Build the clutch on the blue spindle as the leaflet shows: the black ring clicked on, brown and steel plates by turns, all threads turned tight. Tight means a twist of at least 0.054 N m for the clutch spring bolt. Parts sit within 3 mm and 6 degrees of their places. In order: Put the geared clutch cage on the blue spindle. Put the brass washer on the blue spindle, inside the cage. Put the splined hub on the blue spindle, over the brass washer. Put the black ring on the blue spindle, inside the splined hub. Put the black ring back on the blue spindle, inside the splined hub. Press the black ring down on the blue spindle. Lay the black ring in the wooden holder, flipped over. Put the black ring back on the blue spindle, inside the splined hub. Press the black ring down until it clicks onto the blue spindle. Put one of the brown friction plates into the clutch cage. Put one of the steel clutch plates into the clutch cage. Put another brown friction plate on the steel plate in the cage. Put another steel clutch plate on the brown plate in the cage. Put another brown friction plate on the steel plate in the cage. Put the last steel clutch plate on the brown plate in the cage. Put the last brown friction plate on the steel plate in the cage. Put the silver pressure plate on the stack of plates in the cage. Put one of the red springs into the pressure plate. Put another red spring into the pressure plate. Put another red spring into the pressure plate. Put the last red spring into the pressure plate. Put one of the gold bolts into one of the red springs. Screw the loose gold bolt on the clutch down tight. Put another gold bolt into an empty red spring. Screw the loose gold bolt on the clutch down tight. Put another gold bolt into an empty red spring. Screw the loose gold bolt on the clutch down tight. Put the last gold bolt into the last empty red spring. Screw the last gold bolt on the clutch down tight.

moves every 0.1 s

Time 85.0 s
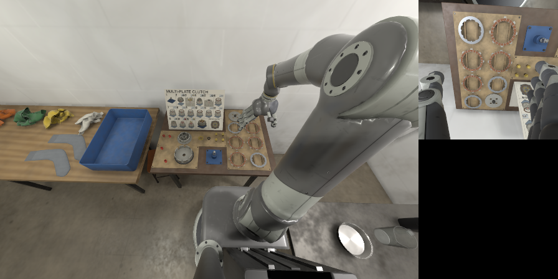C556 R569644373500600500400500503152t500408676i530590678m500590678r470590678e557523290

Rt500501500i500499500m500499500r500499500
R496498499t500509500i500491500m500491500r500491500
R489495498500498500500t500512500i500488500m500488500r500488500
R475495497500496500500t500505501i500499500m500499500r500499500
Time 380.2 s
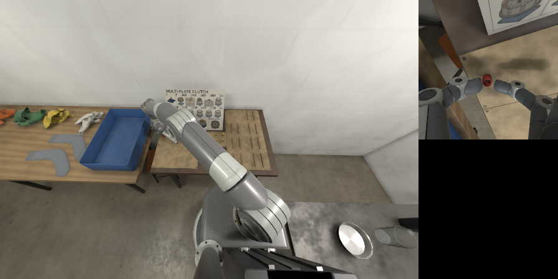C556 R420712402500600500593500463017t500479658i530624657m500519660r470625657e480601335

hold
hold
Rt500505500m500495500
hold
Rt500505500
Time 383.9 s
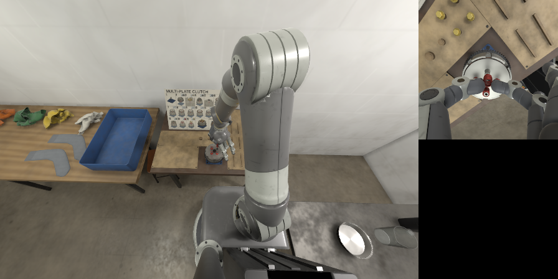C556 R518684363500600500569500427009t500482658i530600673m500515660r470600674e528532311

R499511500
R500513501
R500512500
R500509500
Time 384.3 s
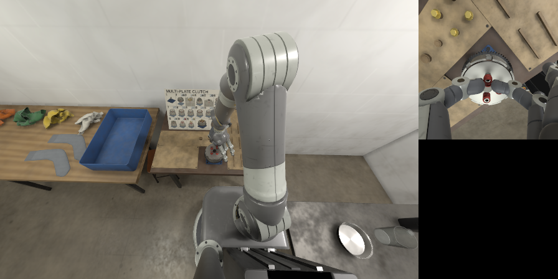C556 R518689364500600500568500427009t500482658i530600673m500515660r470600674e527535315

R500506499
R500504500
R500502500
R500501500
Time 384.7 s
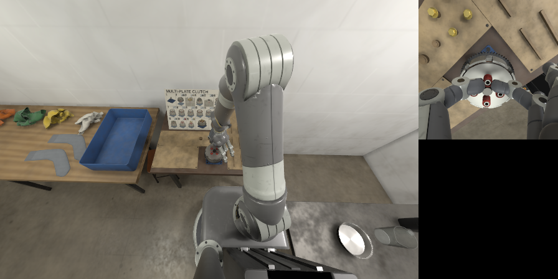C556 R518691364500600500568500427009t500482658i530600673m500515660r470600674e526536316

hold
hold
Rr500500499
R500499500t500501499m500497499
Rt500499500m500501500r500501500
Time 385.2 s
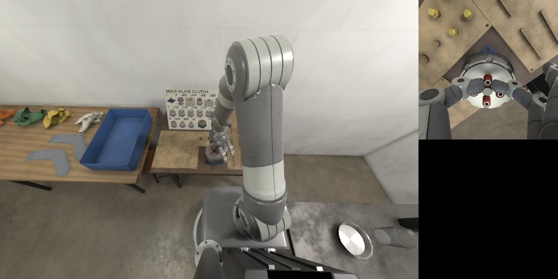C556 R518691364500600500568500427010t500482658i530600673m500515660r470600674e526536316

R500498500t500498500m500502500r500501500
R500497500t500497500m500503500
R500493500t500497500i500509495m500504500r500508495e506496496
R501489500500499500500i500514491r500516490e508494493
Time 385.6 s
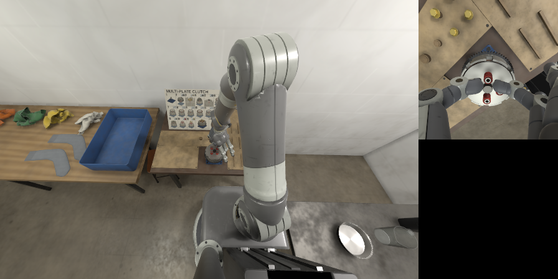C556 R518689364500600500568500427016t500479658i530604671m500518660r470605671e528535315

R501488503500494500500i500515490r500516489e506495494
R500490508499488500500i500513491r500514490e506498498
R500494517499477500500r500509492e508503506
R500498525500465500500i500506496r500506495
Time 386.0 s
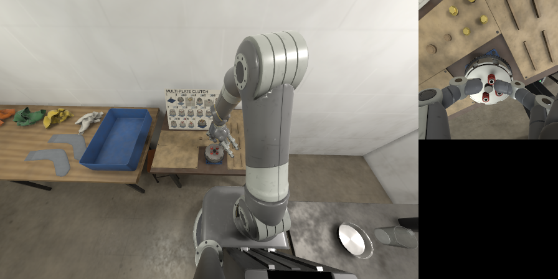C556 R518685369500600500585500448017t500479658i530619661m500519660r470621660e531534315

R500502533500457501500i500506496r500504497
R500505539500454501500
R501513539500453500500
R501523534500455500500
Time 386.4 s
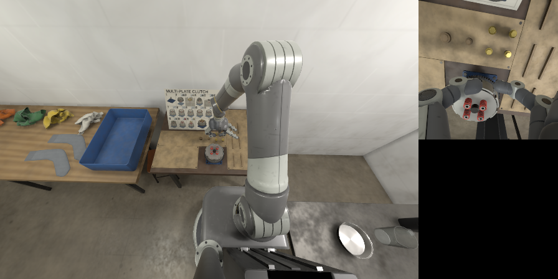C556 R518689385500600499599500516017t500479658i530625657m500519660r470623658e536541326

R500532526501464500500
R500535518501475501500r500502498
R500528508501486501500
R500517502501495500500
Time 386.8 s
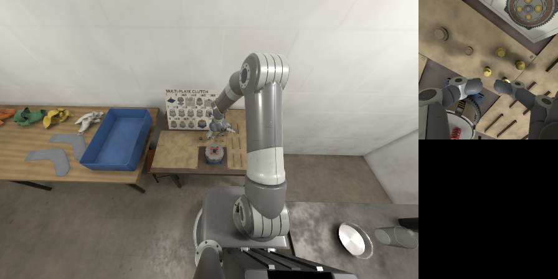C556 R518703392500600499588500548017t500479658i530624657m500519660r470623659e539553338

R500507500
hold
hold
hold
